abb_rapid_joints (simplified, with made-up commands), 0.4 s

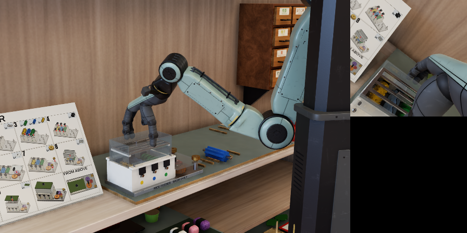R joints -74 9 118 -23 -96 31, 282 466 163, 0 0 -100, 83 56 0, 92, tips 20 1 148, 30 113 150, 8 113 150, -13 49 71. Torso joints 701. Base. Camera -1117 628 579, 95 -18 -24, -19 -98 1
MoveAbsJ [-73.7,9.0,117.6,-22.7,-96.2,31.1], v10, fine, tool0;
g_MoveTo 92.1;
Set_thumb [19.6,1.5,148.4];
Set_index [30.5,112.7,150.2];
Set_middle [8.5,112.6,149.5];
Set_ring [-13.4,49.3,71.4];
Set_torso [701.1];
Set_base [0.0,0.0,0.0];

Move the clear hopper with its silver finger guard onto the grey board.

MoveAbsJ [-73.5,9.3,117.6,-22.6,-96.4,30.9], v10, fine, tool0;
g_MoveTo 77.4;
Set_thumb [20.5,30.6,147.3];
Set_index [29.4,99.8,151.2];
Set_middle [8.2,98.9,148.7];
Set_ring [-13.3,50.5,67.8];
